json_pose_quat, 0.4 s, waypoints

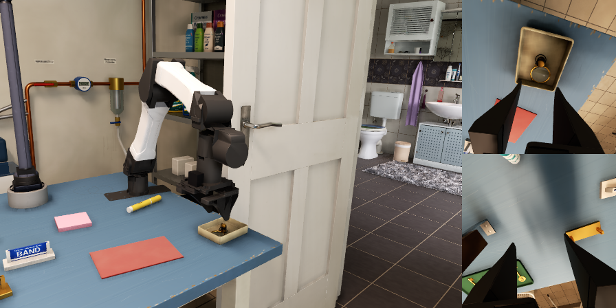R 389 -222 127, -2 -1 -100, 0 100 -1, 75. L 444 362 64, -4 -4 -100, 97 26 -4, 52. Camera 1129 -68 403, -81 54 -24, 55 84 4
{"right": {"position": [0.389, -0.222, 0.127], "rotation": [0.011, 0.000, -1.000, 0.005], "gripper": 0.075}, "left": {"position": [0.444, 0.362, 0.064], "rotation": [0.002, -0.609, -0.793, 0.027], "gripper": 0.052}}

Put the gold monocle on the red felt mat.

{"left": {"position": [0.445, 0.362, 0.057], "rotation": [0.000, -0.609, -0.793, 0.025], "gripper": 0.049}}
